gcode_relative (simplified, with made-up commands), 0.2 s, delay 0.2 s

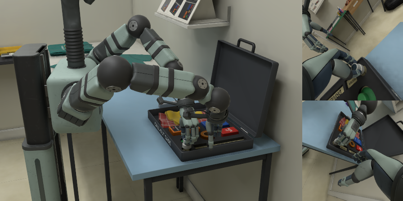R 497 -280 937, 0 1 -100, 26 97 1, 75, tips 13 -5 104, 17 83 105, 3 83 106, -11 84 102. L 436 -146 869, -5 -2 -100, -25 97 0, 20, tips 13 -22 104, 17 -54 105, 3 -56 105, -10 -49 102. Base. Camera 256 -1297 1484, 5 93 -37, 100 -6 -2

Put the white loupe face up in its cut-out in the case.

T1 G91 G1 X-0.3 Y1.5 Z0.0
T2 G91 G1 X0.9 Y0.9 Z0.0 A0.0 B0.0 C0.0 S5.9
